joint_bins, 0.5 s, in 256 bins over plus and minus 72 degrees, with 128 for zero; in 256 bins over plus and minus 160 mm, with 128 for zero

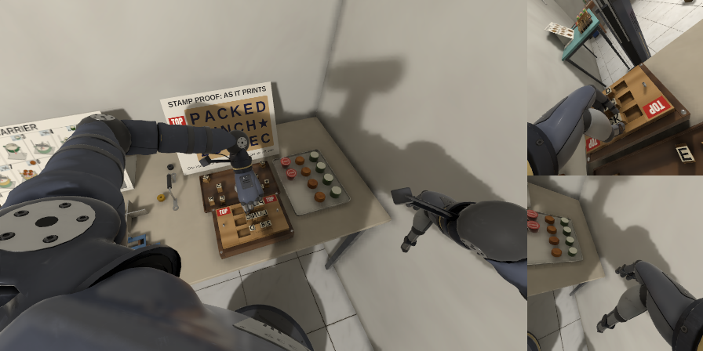R joints 52 45 -59 133 35 -98 69, 458 -146 260, 0 0 -100, 100 0 0, 96, tips 15 -12 123, 21 106 124, 4 106 125, -13 107 122, -28 104 102. L joints 60 56 -90 90 111 -73 -108, 397 263 77, 1 0 -100, 67 74 0, 9, tips 16 -29 125, 16 -62 126, 6 -45 63, -10 -42 56, -22 -42 51. Torso joints 784. Base. Head 29 52. Camera 116 37 708, 53 30 -79, 49 -87 0

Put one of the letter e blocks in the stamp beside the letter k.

128 128 128 128 128 128 128 255 128 128 128 128 128 128 128 128 128 128 128 128 128 128 128 130 137 132 131 135 141 152 33 127 128 128 127 126 128 128 129 133 128 129 132 128 129 132 128 128 128 128 128 128
